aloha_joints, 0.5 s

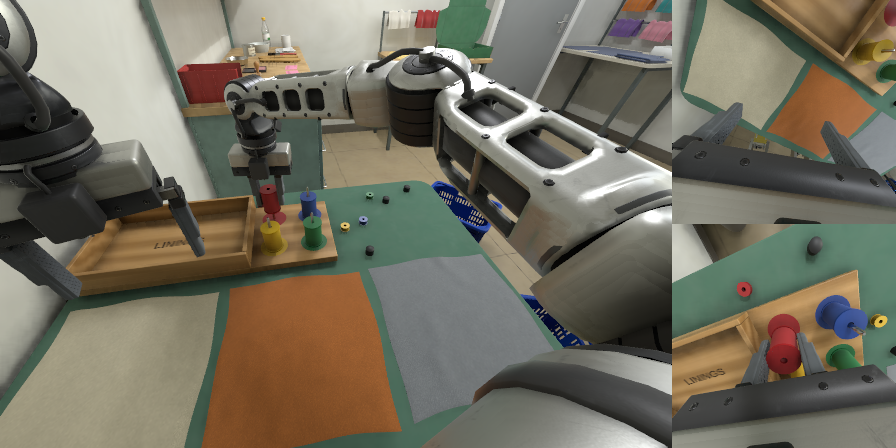R joints 99 14 -110 53 -72 81 61, 582 -123 76, 0 0 -100, -42 -91 0, 36. L joints 150 13 -136 109 -34 61 -125, 370 70 195, 0 0 -100, 0 -100 0, 110. Torso joints 331. Base. Head -28 42. Camera 114 -39 410, 66 -35 -67, -47 -88 0
[2.611, 0.226, -2.374, 1.898, -0.598, 1.060, -2.187, 1.00, 1.722, 0.249, -1.914, 0.929, -1.264, 1.419, 1.062, 0.33, 0.331, 0.000, 0.000, 0.000, -0.488, 0.734]

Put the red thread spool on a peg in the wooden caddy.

[2.611, 0.226, -2.374, 1.898, -0.598, 1.060, -2.187, 1.00, 1.700, 0.247, -1.920, 0.929, -1.274, 1.396, 1.063, 0.25, 0.331, 0.000, 0.000, 0.000, -0.485, 0.737]
